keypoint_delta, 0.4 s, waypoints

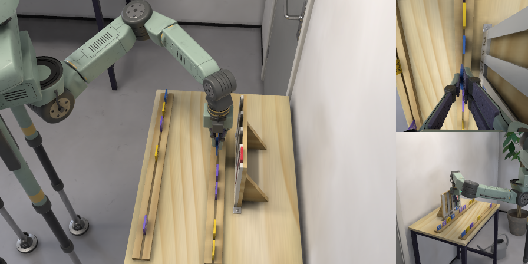R 58 1046 801, 1 100 0, 100 -1 -7, 5. Base. Camera 1156, 0 78 63, 100 0 0

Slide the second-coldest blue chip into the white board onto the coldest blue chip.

R515361461504500499494500500 B500500500
